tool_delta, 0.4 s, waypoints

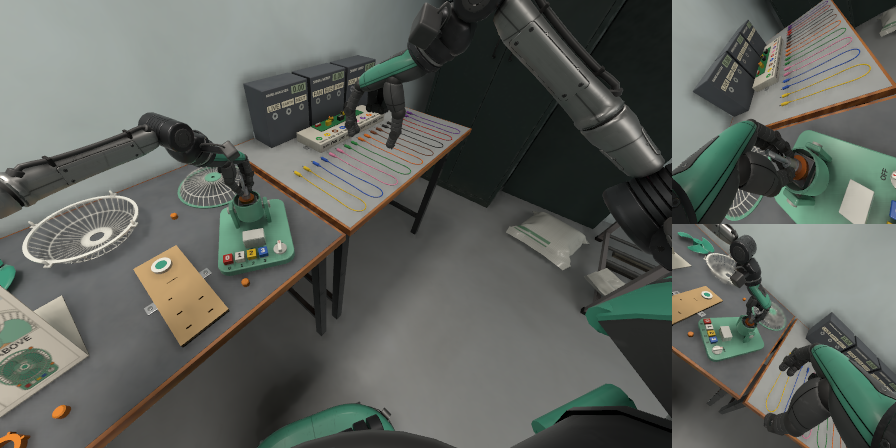R 71 203 422, 0 100 1, -80 0 60, 62, tips 15 8 125, 24 85 126, 7 86 126, -10 40 66, -21 39 59. L -227 389 486, 2 100 0, -31 1 -95, 4, tips 16 -38 124, 25 -61 126, 6 -52 125, -10 -43 56, -22 -42 51. Base. Camera 531, 2 72 69, 100 -3 0

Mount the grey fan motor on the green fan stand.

R500499499500500500499t500500500i500501500m500500500r500500500l500500500 L500500508500500500496t501483494i497516494m500501499r501501500l501501500 B500501500
